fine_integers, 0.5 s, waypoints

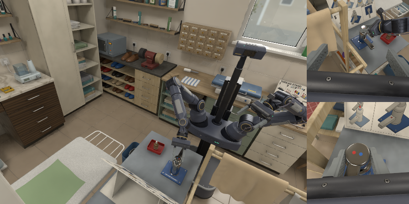R 626 -122 142, 76 24 -60, 31 -95 0, 43. L 390 139 429, 65 -54 -53, -64 -77 0, 110. Base. Camera 1275 0 993, -73 -37 -58, -51 86 9
62633,-12203,14216,-26639,-4169,-13236,4290,39006,13904,42872,23406,-8479,13012,11000,0,0,0

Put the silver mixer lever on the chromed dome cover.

62752,-12171,14021,-26726,-4159,-13036,3347,39132,13916,42832,23410,-8467,12993,11000,1,2,1
